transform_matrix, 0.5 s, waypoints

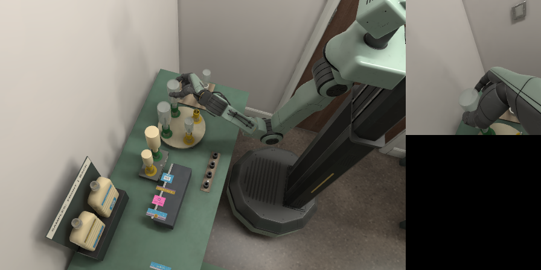R 646 -3 242, 81 3 -58, 4 -100 1, 32, tips 20 21 149, 20 89 150, 8 54 76, -14 51 67. Base. Camera 375 775 1361, 7 -46 -88, -97 -25 5
matrix: 0.580 0.038 0.814 0.646 0.027 -0.999 0.027 -0.003 0.814 0.006 -0.580 0.242; gripper: 0.032; thumb: 0.020 0.021 0.149; index: 0.020 0.089 0.150; middle: 0.008 0.054 0.076; ring: -0.014 0.051 0.067
base: 0.000 0.000 0.000

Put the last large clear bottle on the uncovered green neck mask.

matrix: 0.582 0.038 0.812 0.647 0.027 -0.999 0.028 -0.003 0.812 0.005 -0.583 0.241; gripper: 0.033; thumb: 0.020 0.020 0.149; index: 0.020 0.090 0.150
